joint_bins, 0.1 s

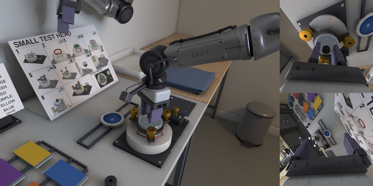R joints 18 10 -43 114 41 -90 35, 375 42 315, 3 54 -84, 37 -79 -50, 94. L joints -44 35 -16 120 13 -67 55, 93 298 109, 0 0 -100, 40 -92 0, 34. Torso joints 672. Base. Camera 204 797 464, -13 -87 -49, -99 11 6

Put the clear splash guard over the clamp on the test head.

128 128 128 128 128 128 128 255 125 130 130 135 129 124 129 164 128 128 128 128
